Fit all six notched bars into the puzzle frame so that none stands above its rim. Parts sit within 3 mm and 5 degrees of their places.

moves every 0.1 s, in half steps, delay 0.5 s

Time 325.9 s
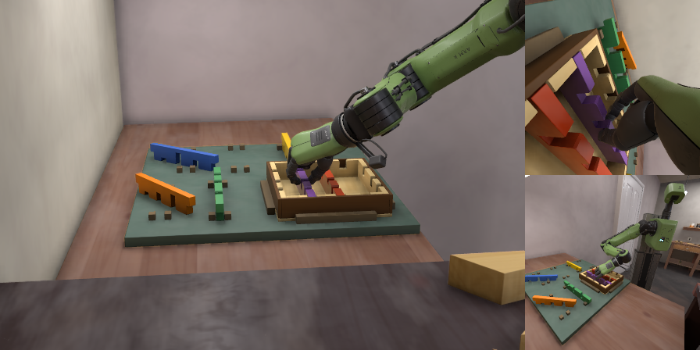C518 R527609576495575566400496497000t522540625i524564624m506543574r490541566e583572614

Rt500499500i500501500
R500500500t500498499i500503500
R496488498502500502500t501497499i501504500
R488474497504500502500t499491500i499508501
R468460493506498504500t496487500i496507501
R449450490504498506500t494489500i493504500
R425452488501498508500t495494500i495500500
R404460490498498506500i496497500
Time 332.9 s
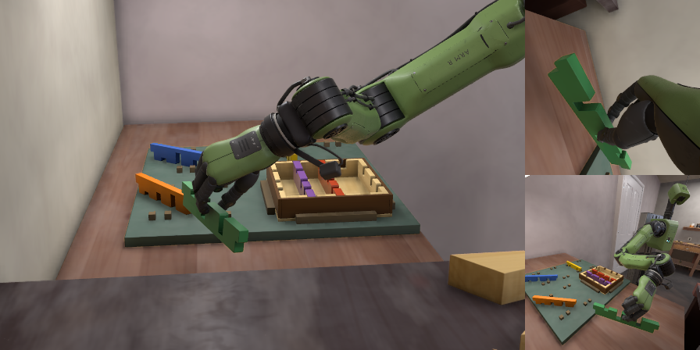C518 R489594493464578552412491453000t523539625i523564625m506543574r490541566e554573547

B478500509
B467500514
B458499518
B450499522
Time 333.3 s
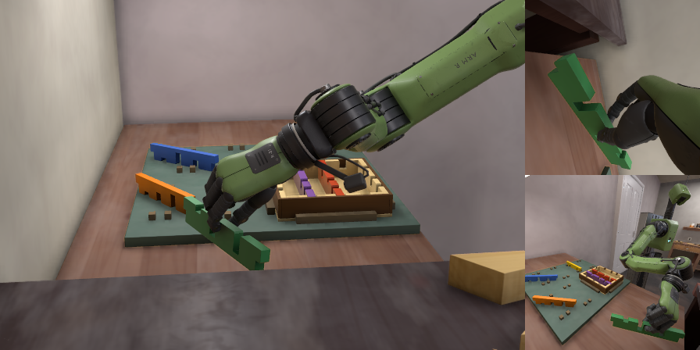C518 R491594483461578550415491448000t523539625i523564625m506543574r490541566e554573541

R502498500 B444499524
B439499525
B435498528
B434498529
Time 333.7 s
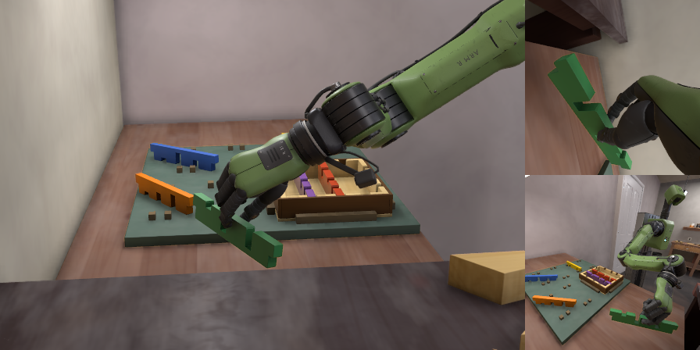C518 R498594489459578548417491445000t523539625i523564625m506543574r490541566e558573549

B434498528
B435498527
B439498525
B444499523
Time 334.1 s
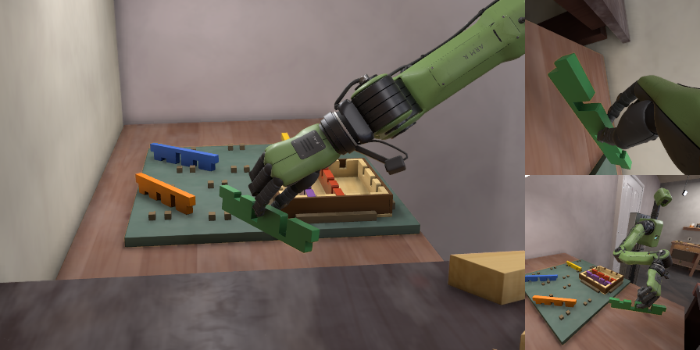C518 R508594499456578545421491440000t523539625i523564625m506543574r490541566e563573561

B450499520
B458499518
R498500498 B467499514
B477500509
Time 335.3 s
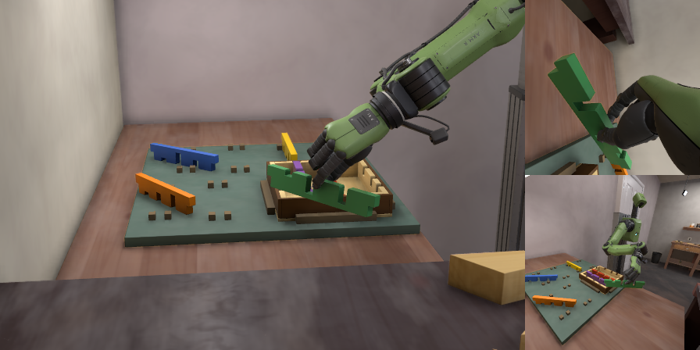C518 R529594529450578538431490429000t523539625i523564625m506543574r490541566e575573600

B500500433
B500500439
B500500449
R502498498 B500500462
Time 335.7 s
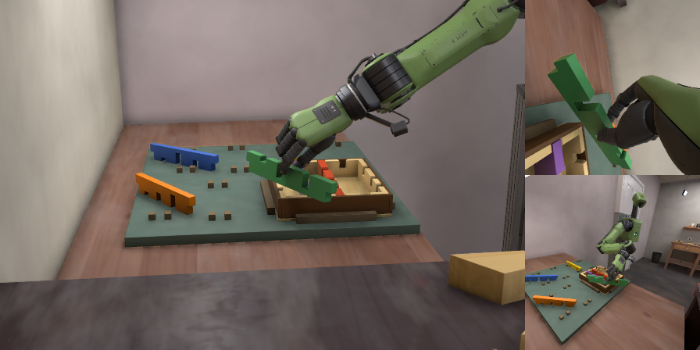C518 R514594557457578546419490442000t523539625i523564625m506543574r490541566e571573619

B500500478
R502498496
hold
hold
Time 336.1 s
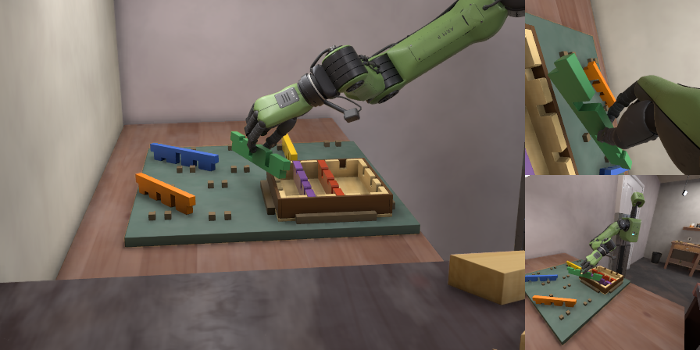C518 R504594590467578553410490458000t523539625i523564625m506543574r490541566e572573641

hold
hold
R500496494500496504500
R499490488497490508500
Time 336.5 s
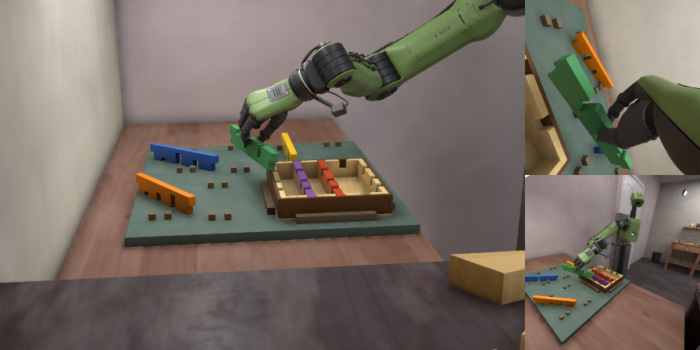C518 R503594597469578554408491461000t523539625i523564625m506543574r490541566e572573645

R500482478495480514500
R501478468494470520500
R506474456494460522500
R510474449492454523500
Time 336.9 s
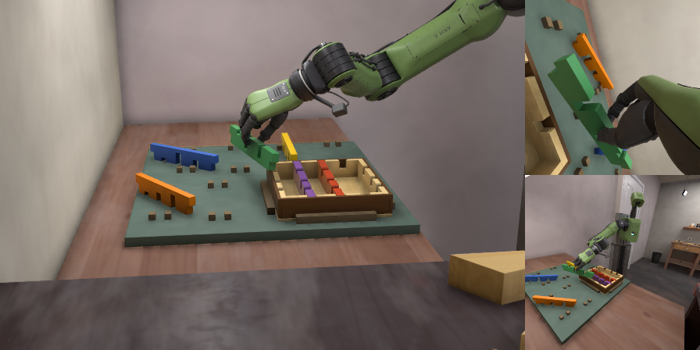C518 R503594597467578554409490460000t523539625i523564625m506543574r490541566e572573646

R514478447492450521500
R516482447494448520500
R516488449497446516500
R516494453501446512500
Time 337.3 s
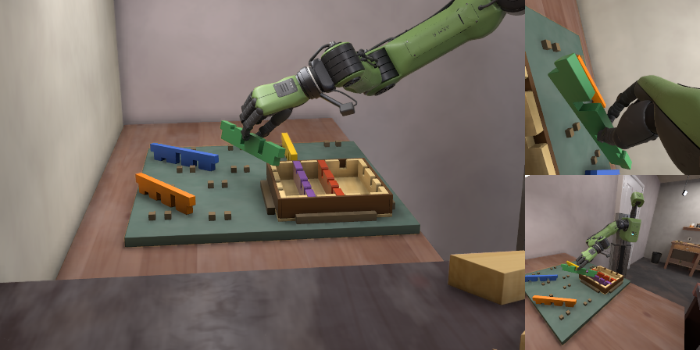C518 R502589589447574541422476442000t523539625i523564625m506543574r490541566e572570652

R515498459503448508500
R515498463504448504500
R519498465506448502500
R521500468510448503500
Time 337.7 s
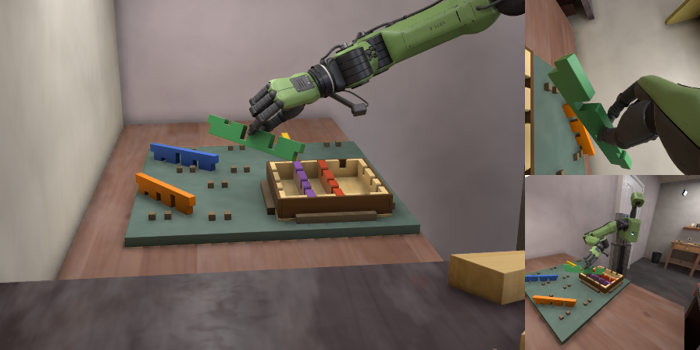C518 R504584577426566513454465419000t523539625i523564625m506543574r490541566e570560662

R524500472510448501500
R528500476510448499500
R532500480512448499500
R535500489512448501500
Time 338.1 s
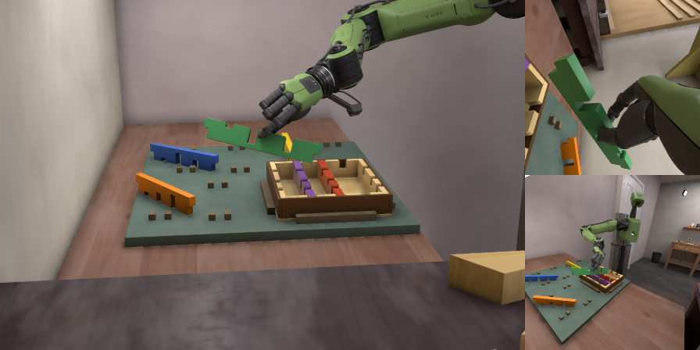C518 R507584568423562489486466407000t523539625i523564625m506543574r490541566e567548666

R539500495512448501500
R540500503512448501500
R541504511514448501500
R541504517514446501500
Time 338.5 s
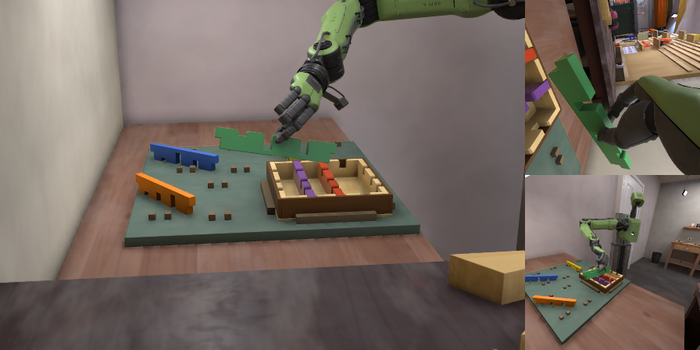C518 R514584561433564462528475407000t523539625i523564625m506543574r490541566e564531664

R542504523514446501500
R544506530514446501500
R545508534514446501500
R545508536514446501500
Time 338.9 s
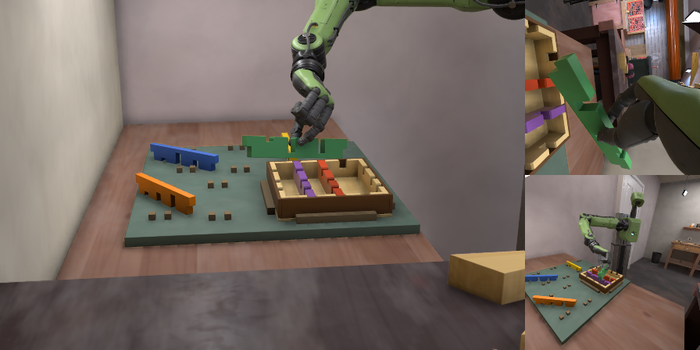C518 R523585561451568445562484424000t523539625i523564625m506543574r490541566e562522661

R545508536514446501500
R547508534512446499500
R544506530510452499500
R536504523506460496500
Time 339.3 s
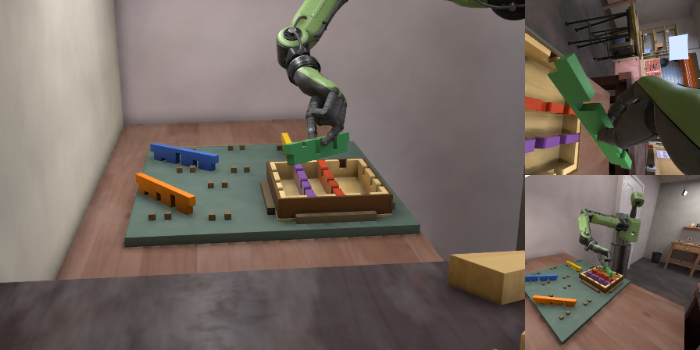C518 R533587567474573437588491454000t523539625i523564625m506543574r490541566e561515654

R529502516504470496500
R519502512504480498500
R510502505502490498500
hold
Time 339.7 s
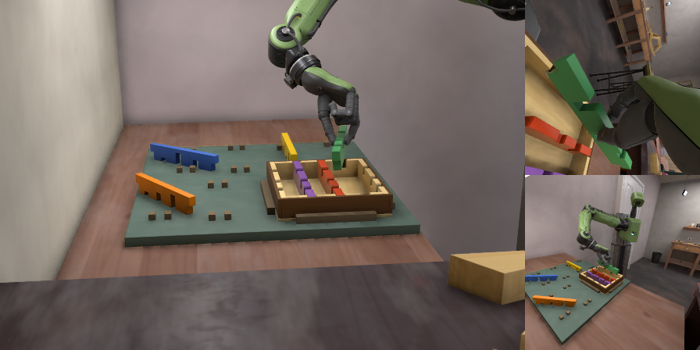C518 R543589573496578438599494487000t523539625i523564625m506543574r490541566e560510647

hold
hold
R498504500e500506500
R498516500e500518500
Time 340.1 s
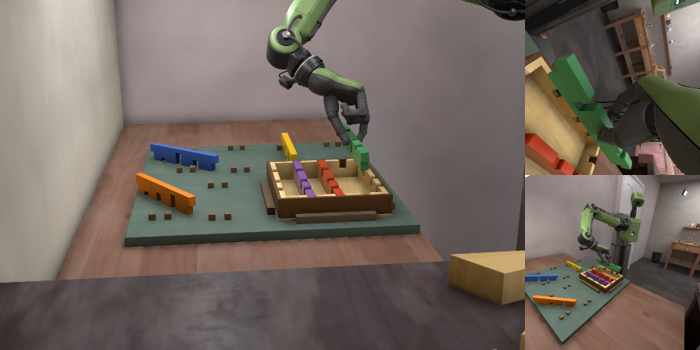C518 R549590577510580441599492507000t523539625i523564625m506543574r490541566e559507640

R500530498e500530500
R500534498e500534500
R500528500e500528500
R500512500
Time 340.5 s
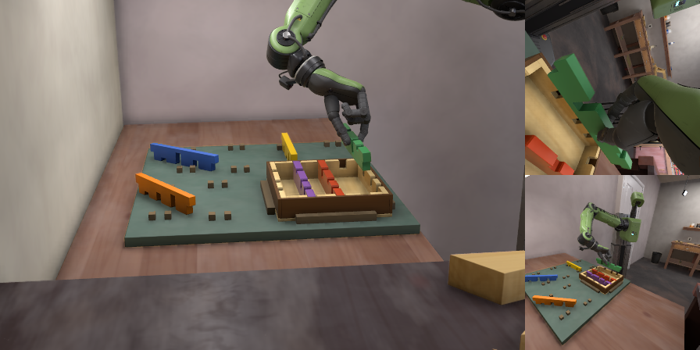C518 R549590577510580441599492507000t523539625i523564625m506543574r490541566e559507640

hold
hold
hold
hold
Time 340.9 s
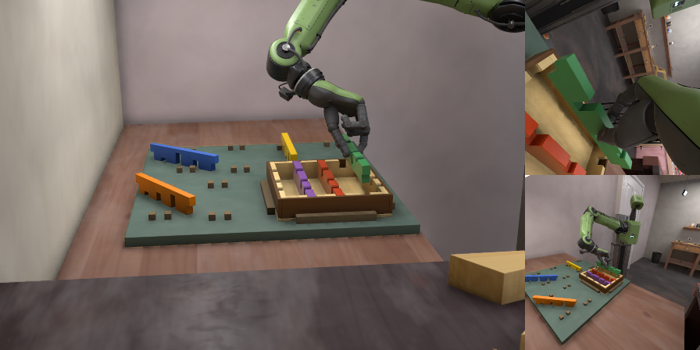C518 R549596577510580441599492507000t523539625i523564625m506543574r490541566e559514640

R500502500
R500504500500500502500
R500510498
R502514498500500504500
R502516500500500504500
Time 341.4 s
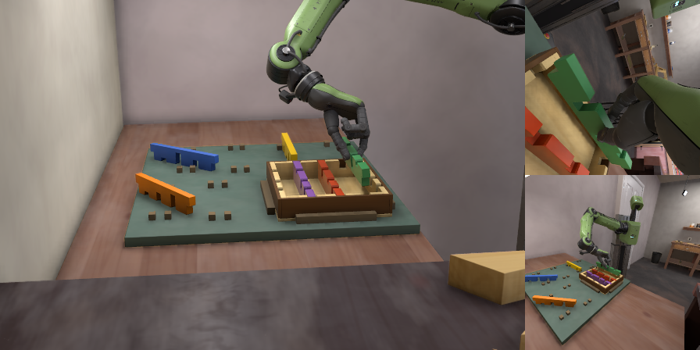C518 R549597577510580441599492507000t523539625i523564625m506543574r490541566e559515640

R502516500500500504500
R502516500500500504500
R502514500500500504500
R502516500500500504500
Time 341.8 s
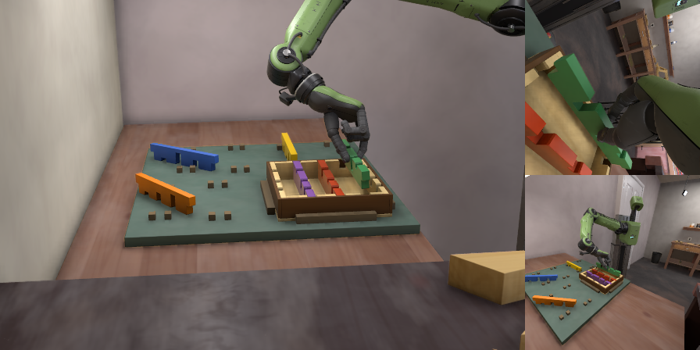C518 R549599577509580441600493506000t523539625i523564625m506543574r490541566e559516640

R502516500500500504500
R500516500500500506500
R502516498500500506500
R502514498
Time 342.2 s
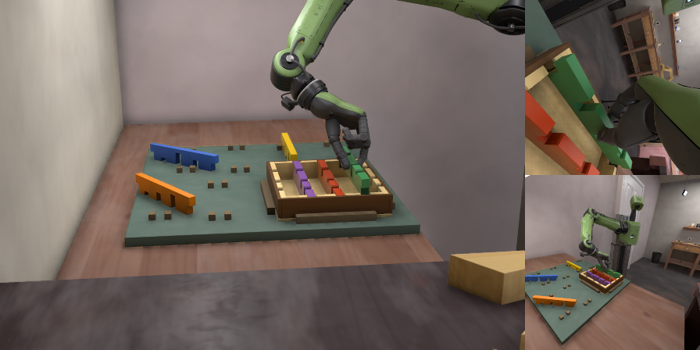C518 R549603577506580441600497506000t523539625i523564625m506543574r490541566e559516639

R502514500502500504500
R502512500502500504500
R502508498
R500502500500500502500
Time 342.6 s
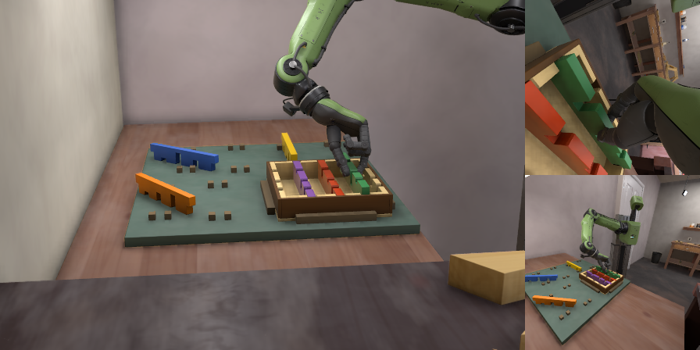C518 R549606577503580440600501506000t523539625i523564625m506543574r490541566e559517639

R500500500
hold
hold
hold
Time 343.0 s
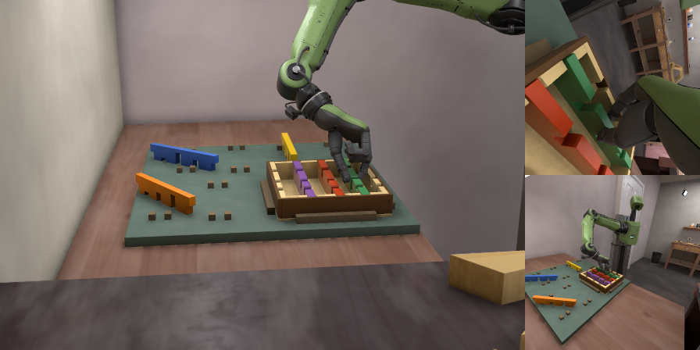C518 R549609577501581441600503506000t523539625i523563625m506543574r490541566e559517638

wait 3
R500498500t499501499i499494498
Rt499500500i500499500
R500498500t500499500i500502500
R500496500t501499500i501503501
R500490500498500498500t500497499i501504500
R500484500498498496500t498492499i499506500
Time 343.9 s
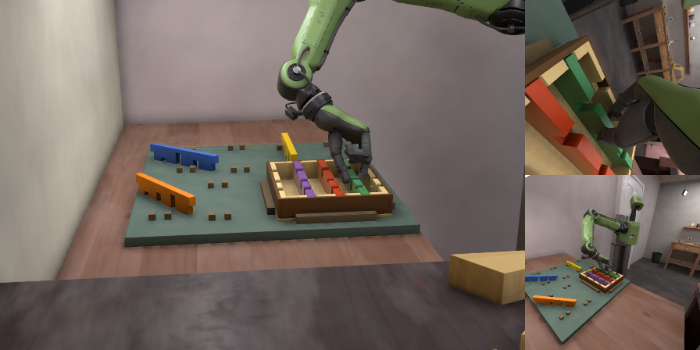C518 R549609577501581441600504506000t523538626i523563625m506543574r490541566e559517638

R498476500499498492500t495489499i497506500
R500470498499496492500t494492500i495503501
R500472500498496494500t495496500i494499500
R500478500498498496500i496497500
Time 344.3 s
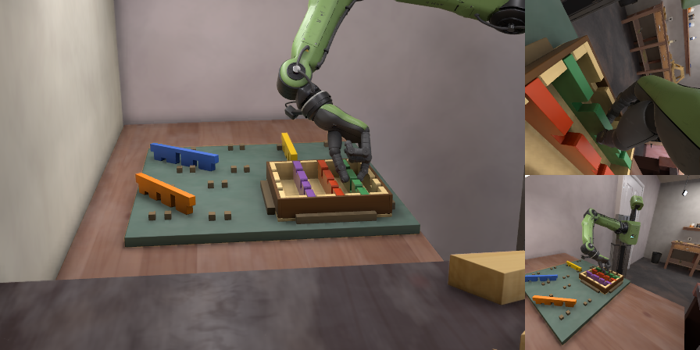C518 R549608577501580440600503506004t523536625i524567625m506543574r490541566e559517638

R502490502i497496500
Rt499500500
R500498500500500500500
hold
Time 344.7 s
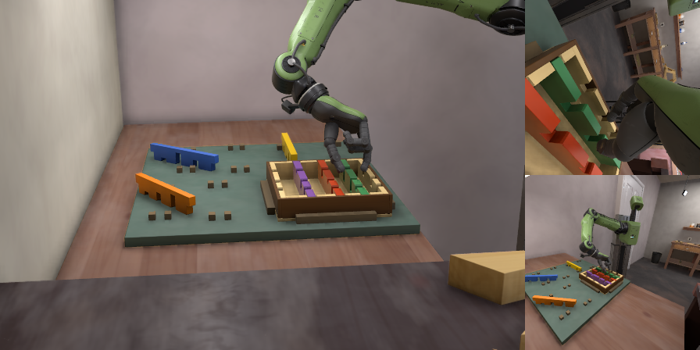C518 R549602577507579440600498509016t517526625i518571626m506543574r490541566e559516639

B501500500
R502500500 B508500502
B521500506
B536500511
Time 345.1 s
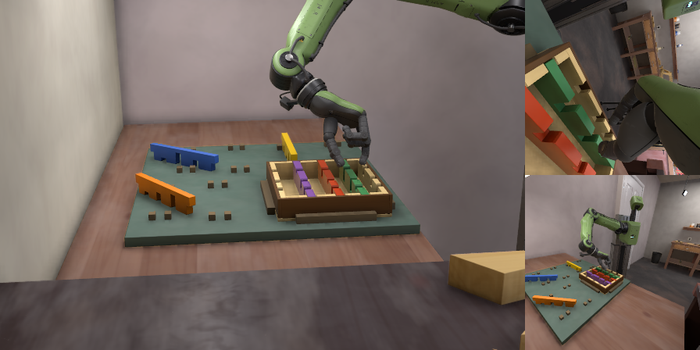C518 R549601577508579439600497509015t516526625i516568626m506543574r490541566e559516639

B548501515
B556501518
B558501517
B555501515
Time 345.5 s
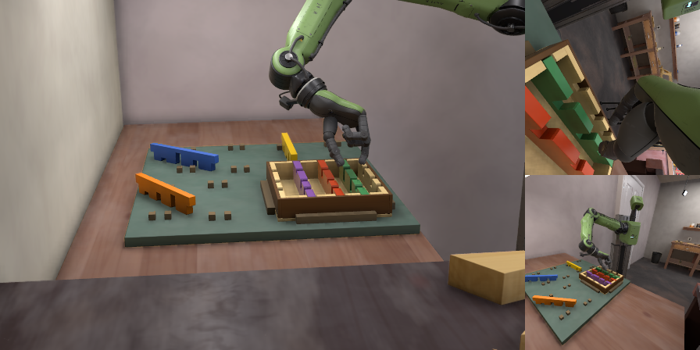C518 R548600573508579439599497510015t516526625i516568626m506543574r490541566e557516635

B547501514
B537500511
B524500506
hold
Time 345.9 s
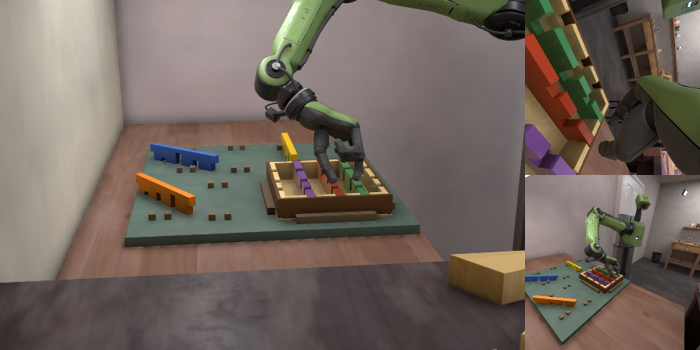C518 R540601544512579440599497515015t516526625i516568626m506543574r490541566e547516607

hold
hold
hold
hold
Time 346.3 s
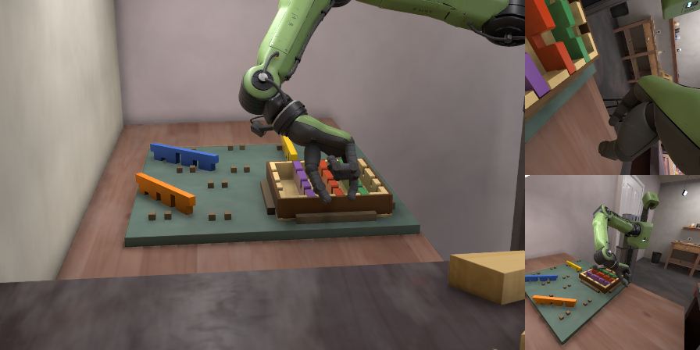C518 R536601525514579440598497518015t515526625i516568626m506543574r490541566e542516590

hold
hold
R500498502
R492496497500506500500t500497500i500502500
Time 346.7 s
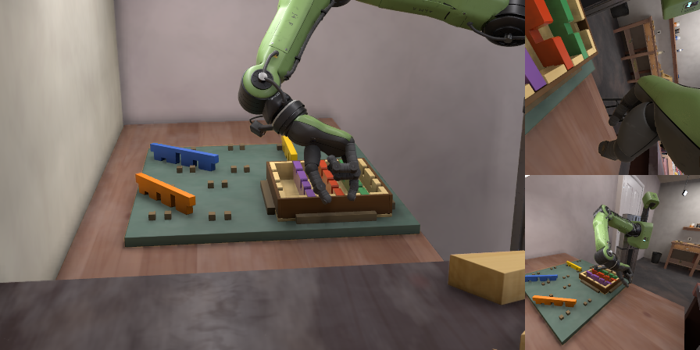C518 R536601525514579440598497518015t515526625i516568626m506543574r490541566e541516587

R480492494500516500500
R464488493498528500500
R450488492496538500500
R441486491494546498500
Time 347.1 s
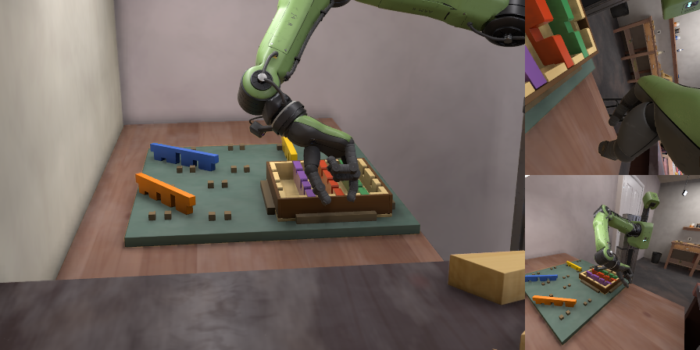C518 R536601524514579440598497518015t515526625i516568626m506543574r490541566e541516587

R433484491493552493500
R428486492493556491500
R428488492493556489500
R430492492491554489500
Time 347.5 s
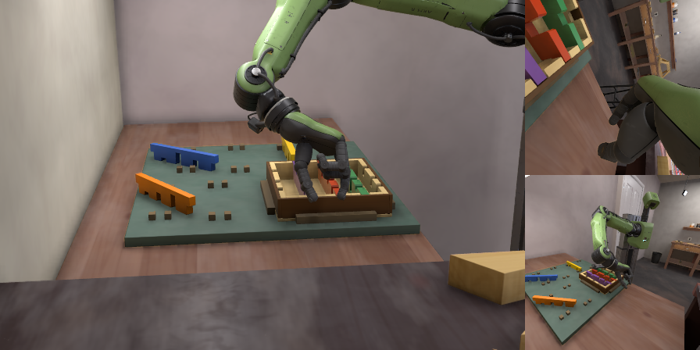C518 R530599523505578438600497503018t515523625i516570626m506543574r490541566e541517591

R432494493491554489500
R432496495491554489500
R432498497491554489500
R432500498491554489500
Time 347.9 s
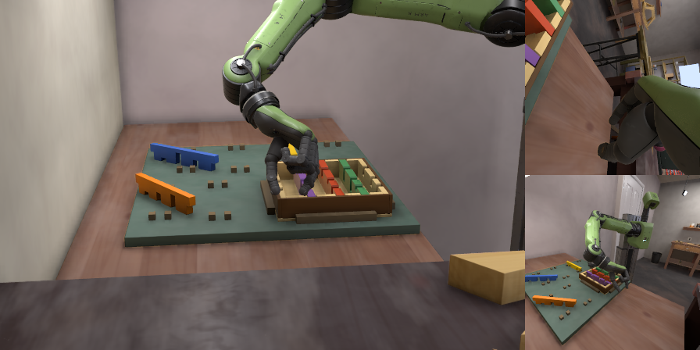C518 R512595521481576437591489459019t515523625i516570626m506543574r490541566e541525603

R432500502489554489500
R433500505489554489500
R435500509489554489500
R437500513489554489500
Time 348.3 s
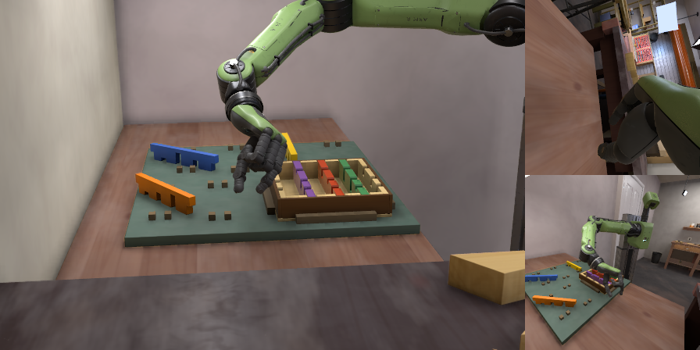C518 R498594520465574443570479431019t515523625i516570626m506543574r490541566e542530608

R438500517489556489500
R442498521489556491500
R446496526489554493500
R449496530487554493500
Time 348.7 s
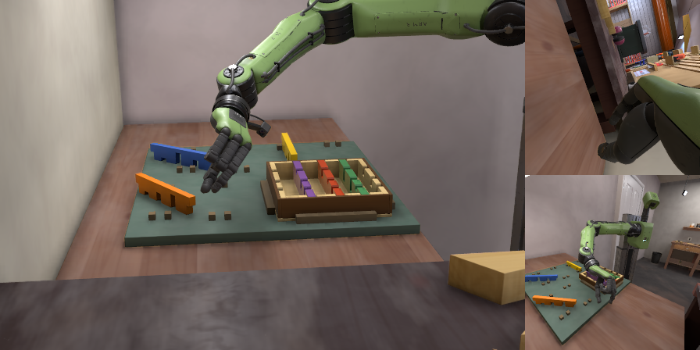C518 R481594522449574456529467410019t515523625i516570626m506543574r490541566e543538613

R453494534485554493500
R457492539484552495500
R460490543482552495500
R464490547480554496500
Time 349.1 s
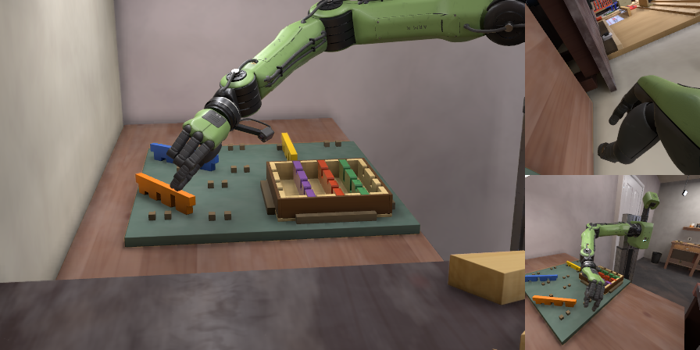C518 R468594528440576473488458410019t515523625i516570626m506543574r490541566e543541614

R470490548482550499500
R483494531490530499500
hold
hold
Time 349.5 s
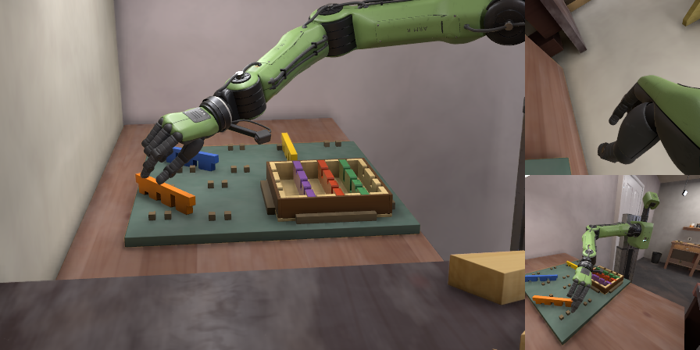C518 R458593537437577488452449428019t515523625i516570626m506543574r490541566e544544614

R500498500500500500500
hold
hold
R502500498
